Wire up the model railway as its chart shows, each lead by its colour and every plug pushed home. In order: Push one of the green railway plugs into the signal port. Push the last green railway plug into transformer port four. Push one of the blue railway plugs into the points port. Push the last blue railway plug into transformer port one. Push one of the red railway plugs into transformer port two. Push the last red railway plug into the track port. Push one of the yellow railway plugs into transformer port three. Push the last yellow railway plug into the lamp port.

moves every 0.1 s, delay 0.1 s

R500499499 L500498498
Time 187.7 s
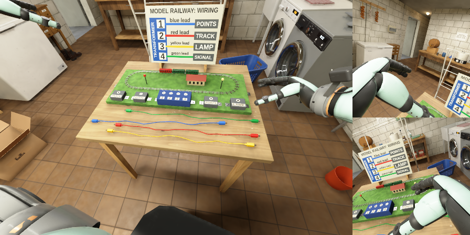C551 R552569321420549534544510589081t513490603i518589604m503590605e625567233 L423526341545548575579517441081t513510603i518411604m503411605e371557269 E521543

B501505505
B502517517
R497498500 L497500501 B503532531
B504544542
B505550548
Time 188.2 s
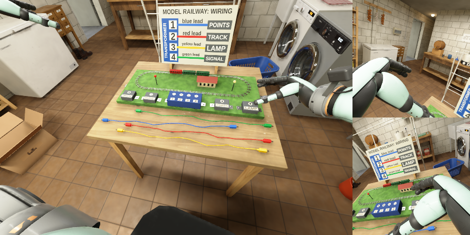C551 R551569321419548534544510589081t513490603i518589604m503590605e625567231 L422525341545548575579518441081t513510603i518411604m503411605e371557271 E521543

B505550547
B504543541
B503531530
B502515515
hold
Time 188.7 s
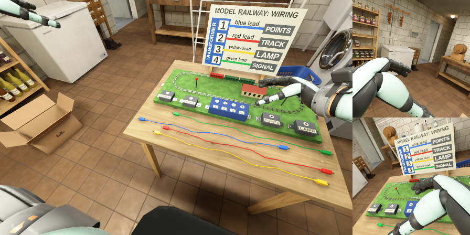C552 R553568320420549534544510589081t513490603i518589604m503590605e629567230 L424526340546548575579516441081t513510603i518411604m503411605e375556268 E521543

hold
hold
hold
hold
hold
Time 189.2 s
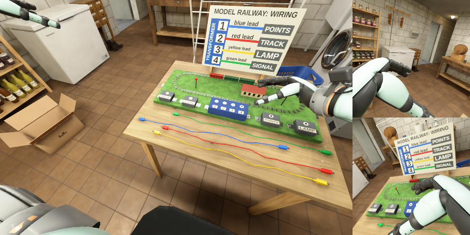C551 R552569321420549534544510589081t513490603i518589604m503590605e625567233 L423525341545548575579517441081t513510603i518411604m503411605e370557269 E521543

hold
hold
hold
E499500
E486498
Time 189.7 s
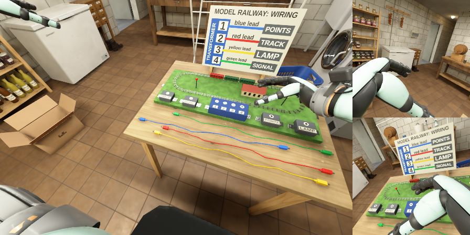C551 R552569321420549534544510589081t513490603i518589604m503590605e625567233 L423525341545548575579517441081t513510603i518411604m503411605e371557269 E521543

E461495
E434492
E422491
E433492
hold
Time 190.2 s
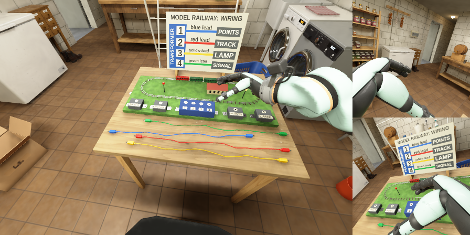C550 R522569332413549509516510598081t513490603i518589604m503590605e618568270 L393526313521548585593517467081t513510603i518411604m503411605e364557228 E504541

hold
hold
hold
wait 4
Li499500500m500511500
Li497500500m500533492
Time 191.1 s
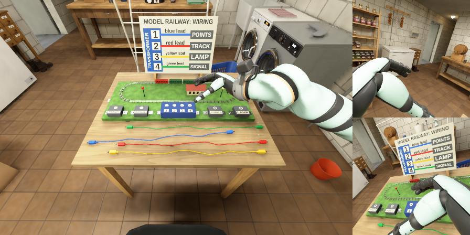C549 R515569333413549503509510599081t513490603i518589604m503590605e615568277 L388526305516548586595517473081t513510603i518411604m503411605e364557219 E500540

Li496500500m501547473
Li496500500m502538461
Lm502519467
hold
hold
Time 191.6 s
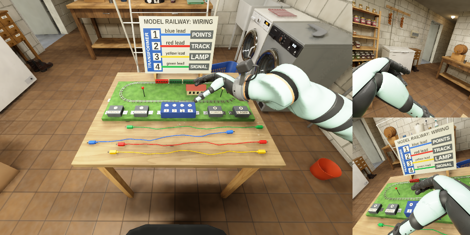C549 R515569333413549503509510599081t513490603i518589604m503590605e615568277 L388526305516548586595517473061t513510603i513412604m505462569e364557219 E500540

hold
hold
Ri499500500m500489500
Ri497500500m500467492
Ri496500500m501453473
Ri496500500m502461461
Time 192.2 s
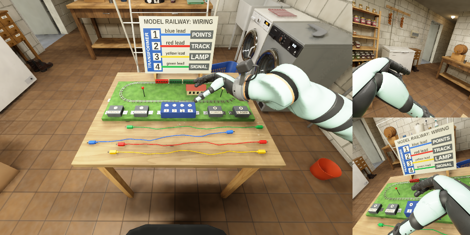C549 R515569333413549503509510599075t513490603i516589604m503566601e615568277 L388526305516548586595517473060t513510603i513412604m505463563e364557219 E500540

Rm502481467
hold
Rm500499494
hold
hold
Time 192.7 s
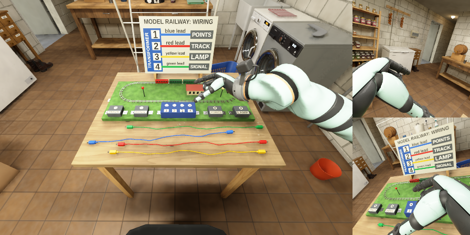C549 R515569333413549503509510599061t513489603i513589604m505537563e615568277 L388526305516548586595517473060t513510603i513412604m505463563e364557219 E500540

R499498498499500502500
R495497498497499507500e498504501
R491495497494498512500e498505501
R488493496491497517500e496508501
R485490496488497523500e495511501
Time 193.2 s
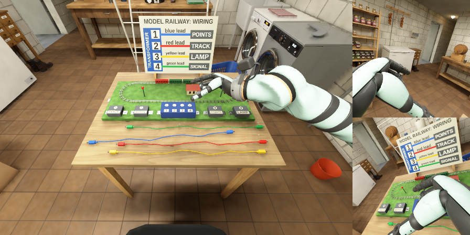C549 R511568332407537498505518598061t513489603i513589604m505536563e614569277 L388526305516548586595517473060t513510603i513412604m505463563e364557219 E500540

R485485497485497529500e494514501
R487482498481497534500e494517500
R491478501478497539500e493519500
R498473506474498544500e491521499
R508470512471498549500e490522498
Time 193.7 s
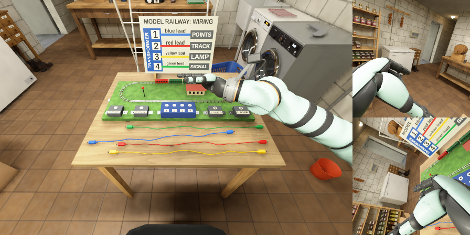C549 R505554333407464493474550583061t513489603i513589604m505536563e610579277 L387526305516548586595517473060t513510603i513412604m505463563e364557219 E500540

R521468519469498555500e490522497
R539469528467499560500e491523496
R557473535466501564500e491522494
R571483539467503564500e492520493
R579498539469506562500e494518492
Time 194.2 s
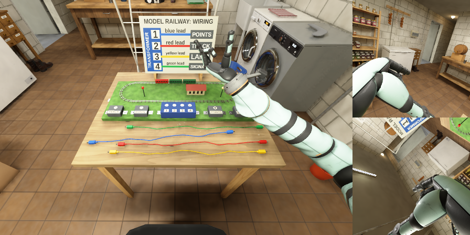C549 R527539348480407532424535555061t513489603i513589604m505536563e607588276 L388526305516548586595517473060t513510603i513412604m505463563e364557219 E500540

R582513535470508560500e495516493
R580528530471510558500e495514493
R574542523472512556500e495513493
R565553514473514552500e495512494
R554561504473515548500e495512494
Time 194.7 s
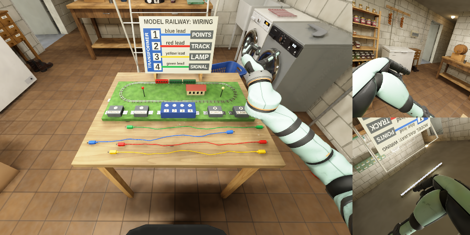C549 R572555367568468566427478565061t513489603i513589604m505536563e605596271 L388526305516548586595517473060t513510603i513412604m505463563e364557219 E500540

R543563496473515544500e495511494
R532561488475514539500e496510494
R523556482476513534500e496509494
R515550479477512530500e496508495
R509542478479511525500e496506496
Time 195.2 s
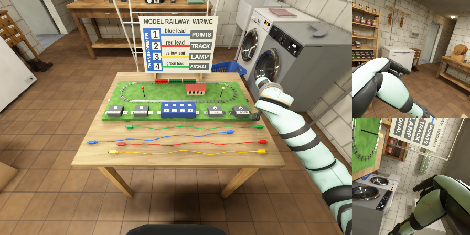C549 R591592361575552541467476591061t513489603i513589604m505536563e604601266 L388526305516548586595517473060t513510603i513412604m505463563e364557219 E500540

R505534478482509520500e497505497
R502527480485507516500e498504497
R501520483488505513500e498504498
R501513487490504509500e498503499
R500508491493503506500e498501501
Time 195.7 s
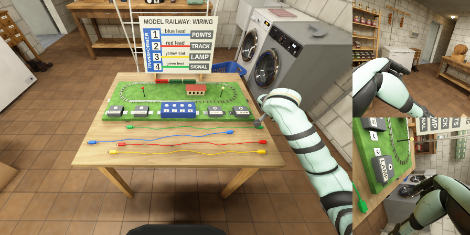C549 R593610349556582510485498599061t513489603i513589604m505536563e603605264 L388526305516548586595517473060t513510603i513412604m505463563e364557219 E500540

R500503495
hold
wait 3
R500498499
R500497498
hold
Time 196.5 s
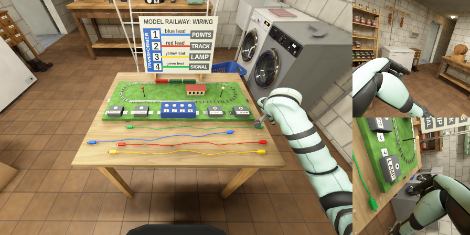C549 R592611348554584507487500599061t513489603i513589604m505536563e603605264 L388526305516548586595517473060t513510603i513412604m505463563e364557219 E500540

R501498499
hold
hold
R501500499t500504501i500491501 L501506501500503501500t500496501i500504501
Rt500510501i500486501 L501514504500506502500t500490501i500510501
R500501499t500512501i500485501 L501521507500509503500t500488501i500512501
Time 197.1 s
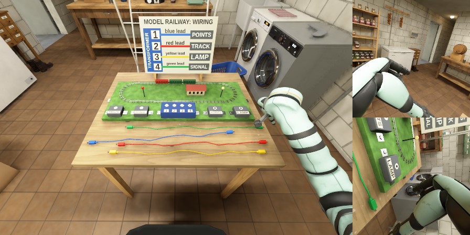C549 R592611348554584507487500599055t513492604i513583605m505536563e603605263 L388529306518548586594518470056t513508604i513416605m505463563e364562219 E500540

R500502499t500513500i500487500 L501528509500512504500t500487500i500509499
R500503499t500512500i500494500 L501535511500514505500t500489500i500508499
R500503499t500511500i500495500 L503540514500515507500t500489500i500509500
R500503499t500505500i500496500 L507541516501515509500t500490500i500509500m500500499
R501503499t500503500 L511541517501513511500t499500500i500502500
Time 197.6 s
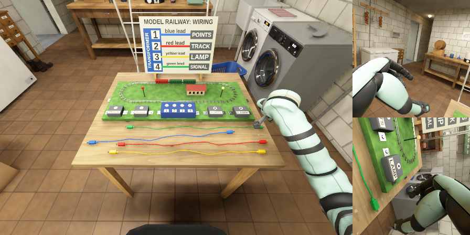C549 R592613348554584507487500599029t513510605i513568605m505536563e603605263 L389548313533551579581527449029t513490605i513432605m505463563e371585217 E500540

R501503499t500499500i500499500 L517537518502510513500t500501500i500501500
R501503499t500507499i500493499m500500499 L521533519503507515500t501488498i501514497m500500499
R501503499t500501500i500499500 L523530519504504517500t500499500i500501500m500500501
R500502499t500505500i500495500 L524527519505503517500t500501500m500500501
R500501499t500499500i500503500 L525526518504503517500t499504500
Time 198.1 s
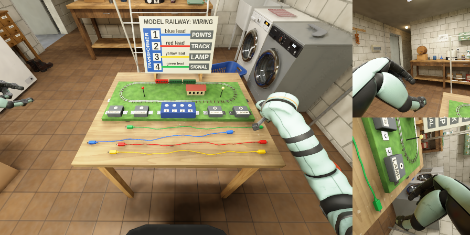C549 R592615348554584507487500599022t513514604i513562605m505536562e603606262 L398566323530556577564548440017t513482604i513442604m505463562e377598220 E500540

R500501499m500500501 L525526517504502517500
R501502499i500503500 L526526517503503517500
R501502499 L526526516500503517500
R500501499 L524525513496503516500
R500501499 L522523510492503514500
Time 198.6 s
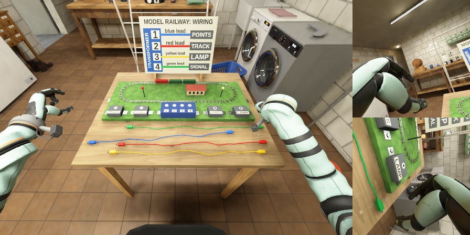C549 R592617348554584507487500599025t513514604i513565605m505536563e603606261 L413584334513561578539569439024t512486604i513435605m505463563e387610228 E500540

R500501499 L520521507489503513500
R500501499 L518519505487503512500
L517518504486503511500
R500500499 L517517504486503510500
R500500499 L517517504486502510500
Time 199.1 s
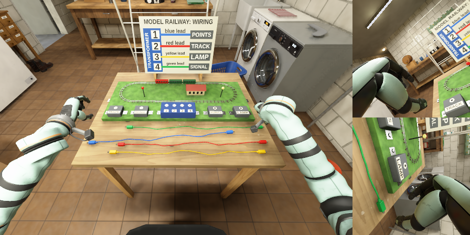C549 R592618348554584507487500599025t513514604i513565605m505536563e603606261 L423596338501578562519561423024t512486604i513435605m505463563e387607240 E500540

R500500499 L517518504485502511500
R500501499500500501500 L517517504485503511500
L517517504486503510500
R500500499 L517517504486502510500e514499527
R500500499 L517517504486502511500e516499527
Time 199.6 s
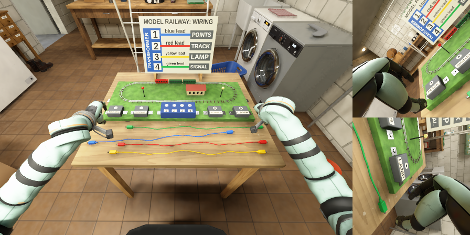C549 R592619348554584507487500599025t513514604i513565605m505536563e603607260 L431607340487590541506542410024t512486604i513435605m505463563e391607251 E500540

R500500499 L518517504486502511500
R500501499 L518516505487502512500
R500501499 L518514506488503512500
R500501498 L517512506489503512500
R500501498 L515510506491503512500
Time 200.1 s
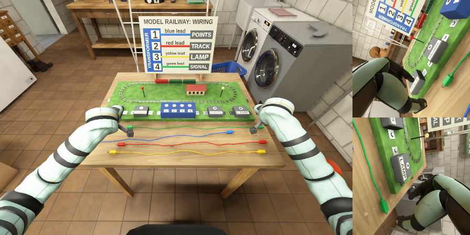C549 R592621348554584507487500599025t513514604i513565605m505536563e603607260 L441618343465592517494516401024t512486604i513435605m505463563e405608267 E500540

R500501499 L514507506493502512500
R500501499 L512505505494502510500
R500501499 L510504505495502508500
R499500499 L507503503497502506500
R499499499 L504502502498501504500
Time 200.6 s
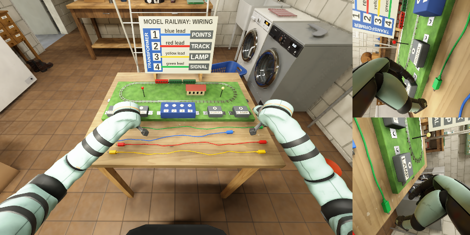C549 R592622348554584507487500599025t513514604i513565605m505536563e603607259 L447622346448585507489502401024t512486604i513435605m505463563e414607274 E500540

hold
L501499499500500501500
hold
L499498499
hold
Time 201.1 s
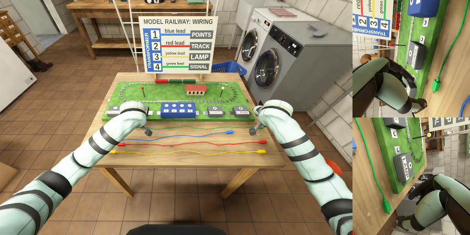C549 R592622348554584507487500599025t513514604i513565605m505536563e603607259 L448622346445584507488500401024t512486604i513435605m505463563e415607275 E500540

hold
R499498499 L499498498
hold
L499498499
R499498499 L499498499
hold
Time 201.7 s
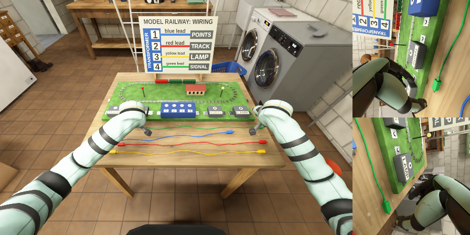C549 R592622348554584507487500599025t513514604i513565605m505536563e603607259 L448622346446584507488500401024t512486604i513435605m505463563e415607275 E500540

hold
R502506501t500505500i500495500 L499507502t500495500i500505500
R504515504 L498515505
R506521506t500505500 L497521507t500495500i500505500e493495502
R507523506t500504500i500496500 L497524508t500496500i500505500
R507521505500500499500t500504500i500496500 L496522507500500499500t500497500i500505500
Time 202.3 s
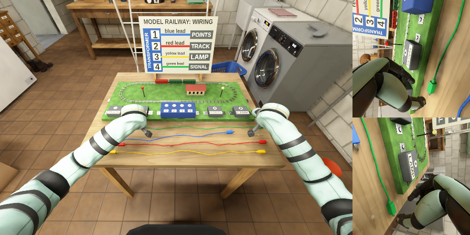C549 R594630350554584507487500599018t513518604i513561605m505536563e603608258 L447630349445583506488500401017t512482604i513440605m505463563e413606275 E500540

R506517503i500496500 L497518504t500497500i500505500
R503513500t500504500i500496500 L497513501t500497500i500505500
R502508499t500504500i500496500 L498508499t500497500i500505500
R501503499t500504500i500496500 L498503499t500496500i500506500
Rt500504500i500496500 L499500499t500496500i500506500
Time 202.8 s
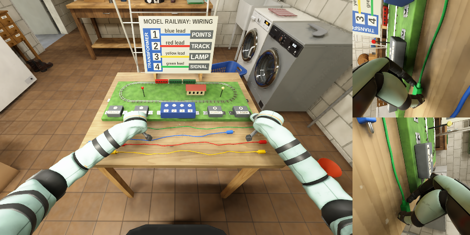C549 R597638352554584507487500599009t513524604i513555605m505536563e603608257 L446638351446584506488500401009t513477604i513448606m505463563e412606274 E500540

Rt500504500i500495500 Lt500496500i501506500
Rt500504500i500495500 Lt500496500i501507499
Rt500504500i501494500 Lt500501500i501507499
Rt500504500i501493500 Lt500495499i501508497m500500499
Rt500502499i501495498 Lt501489497i502513495m500500497
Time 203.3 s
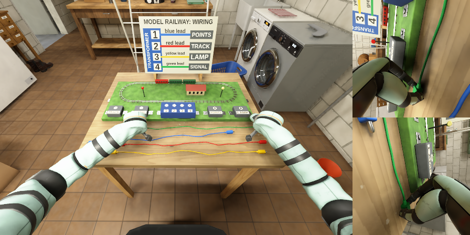C549 R597638352554584507487500599004t513528605i513551606m505536563e603608258 L446638351446584507488500401005t513475605i513452607m505463563e412606275 E500540

R500500499t501508497i502491496m500500498 Lt502485495i503514494
Rt502513495i503486494m500500497 Lm500500497
Lt502485495i503515494m500500497
Ri502486495m500500497
Rt501512496m500500497 Lt502487496m500500497
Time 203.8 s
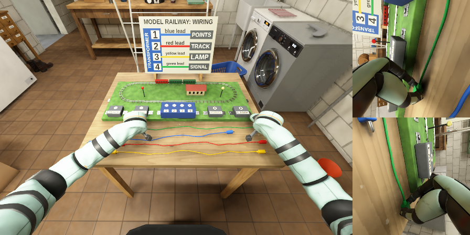C549 R597638352554584507487500599001t513529604i514550605m505536560e603608258 L446638351446584507488500401002t513473604i516453606m506463559e412606275 E500540

hold
R498495500500500502500m500500497 L502498499500500497500
R496489500500500505500 L503492499500500495500t504487496m500500498
R494481500501501508500t501508498i501491497m500500497 L502484500501499493500
R491476500501502510500t501505499i501494498 L502478500501498490500t506490497i497511496m500500498
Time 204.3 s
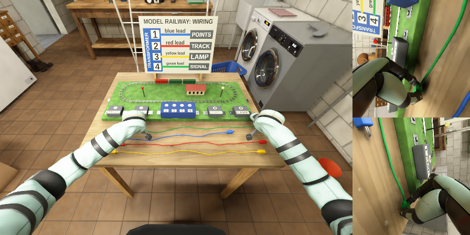C549 R595635352550586507487499599002t513529604i513549605m505537556e603608258 L447636351450586507489501401002t511473604i519454606m506463555e412606274 E500540

R488474501501503512500m500501498 L503476501502497487500t505494499i496507498m500499498
R484474503502503515500t501506498m500501499 L503477503502497485500i497508497m500499499e496495503
R480475506502502516500 L501480505502497484500i499508497m500500501
R478478507501502516500 L500484506502497484500t501492498
R476481506501503516500 L500487506503496484500i501506498
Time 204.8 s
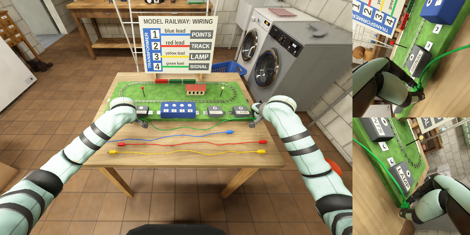C549 R586623354526596508493494600003t513528604i513549605m505538554e599607263 L449625354475596508495507400004t515475605i513454606m506463554e409604274 E500540

R475482506502503517500 L499488507503496484500
R475482507502503517500 L498489507503497483500
R475483507502503516500 L499490507503497483500
R475483507502503516500 L499490507502497484500
R474484507502502517500 L499491507502497484500t499492498
